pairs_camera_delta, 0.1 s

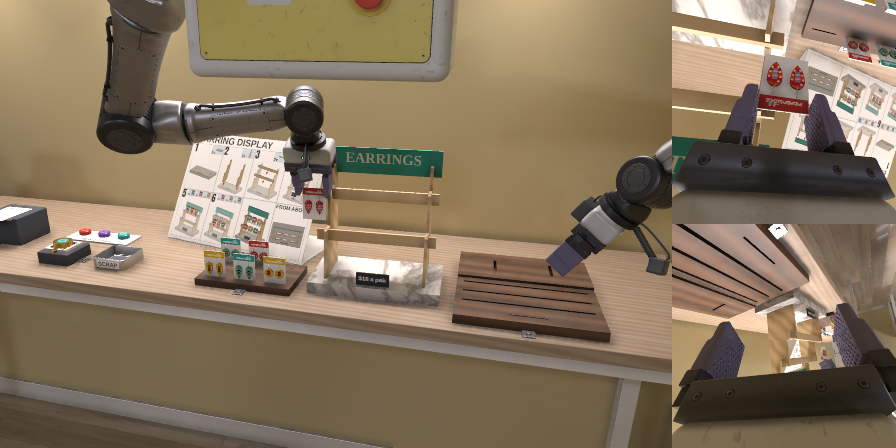R 397 51 943, -45 65 61, -64 24 -73, 94. L -46 -77 1147, 7 78 62, -97 -8 22, 49. Base. Camera 508, 0 -95 -32

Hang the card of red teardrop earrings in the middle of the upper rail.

R: position x=+0 y=+0 z=+0 | L: position x=+50 y=-12 z=-13 rotation rx=+0.0 ry=-0.5 rz=-0.2 grip=-4
